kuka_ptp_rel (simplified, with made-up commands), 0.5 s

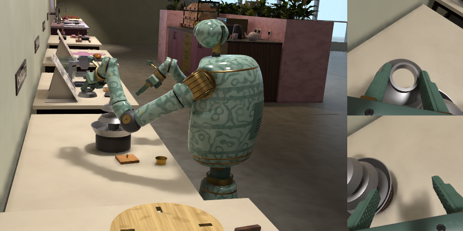R joints 61 33 -48 132 81 -128 100, 493 -123 266, 69 15 -70, 21 -98 -1, 83. L joints 58 15 -21 100 65 -108 44, 641 142 305, 72 -30 -62, -38 -92 0, 43. Torso joints 344. Base. Camera -492 1874 708, 36 -90 -24, -92 -38 5

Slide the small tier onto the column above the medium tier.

R: PTP_REL {A1 0.03, A2 -0.02, A3 -0.03, A4 0.00, A5 0.02, A6 -0.05, A7 0.05}
L: PTP_REL {A1 8.31, A2 -6.70, A3 -5.70, A4 10.00, A5 10.37, A6 -28.50, A7 32.52}
L: GRIP(33.5)
